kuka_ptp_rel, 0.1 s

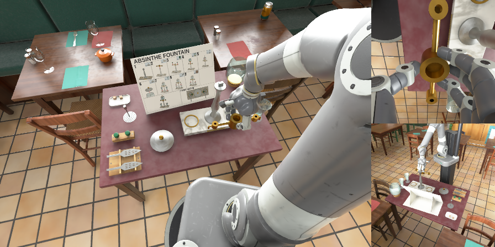R joints 1 7 5 132 -13 46 -29, 443 33 951, 3 1 -100, 92 38 3, 46, tips 0 -33 175, 30 15 177, 0 36 178, -30 18 178. Torso joints 731. Base. Camera 7 169 1585, 50 10 -86, 19 -98 0

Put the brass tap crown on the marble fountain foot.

PTP_REL {A1 -0.63, A2 -1.95, A3 0.52, A4 -1.78, A5 -1.09, A6 4.41, A7 -0.29}
GRIP(31.0)
